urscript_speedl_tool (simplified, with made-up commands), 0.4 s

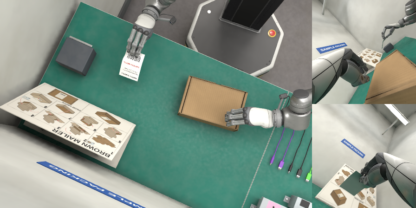R -80 1240 360, -40 34 -85, -13 -94 -32, 0, tips 18 45 134, 25 57 135, 6 57 136, -11 54 130. L 275 1286 123, -67 73 -10, 74 67 -8, 14, tips 16 -36 135, 25 -65 135, 6 -66 135, -11 -66 131. Base. Camera 1414, 0 99 14, 100 0 0

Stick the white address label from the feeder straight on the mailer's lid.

right: speedl(in_tool([0.222, 0.002, 0.001, 0.01, 0.05, -0.03]), a=5)
right: rq_move(254)
right: set_thumb([0.000, 0.000, 0.000])
right: set_index([0.000, 0.000, 0.000])
right: set_middle([0.000, 0.000, 0.000])
right: set_ring([0.000, 0.000, 0.000])
left: speedl(in_tool([0.000, 0.000, 0.000, 0.00, 0.00, 0.00]), a=5)
left: rq_move(221)
left: set_thumb([0.000, 0.000, 0.000])
left: set_index([0.000, 0.000, 0.000])
left: set_middle([0.000, 0.000, 0.000])
left: set_ring([0.000, 0.000, 0.000])
set_base([0.000, 0.000, 0.000])
